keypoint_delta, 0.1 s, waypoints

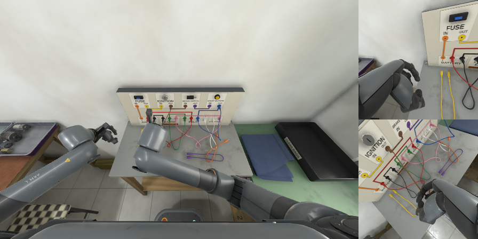R -147 483 300, -73 61 29, 68 67 30, 0, tips 17 50 105, 25 59 108, 6 45 63, -14 42 56. L -330 532 341, 36 92 13, 57 -11 -81, 10, tips 17 -28 108, 26 -65 109, 6 -44 75, -13 -40 67. Base. Head 0 49. Camera 699, 0 75 66, 100 0 0

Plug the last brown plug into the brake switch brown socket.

R478526489505507497513512499t502504497i499494497m500500501r500500500 L500500499502499497497500504t500500500i500500500m500500499r500500500 B500500500 E501500
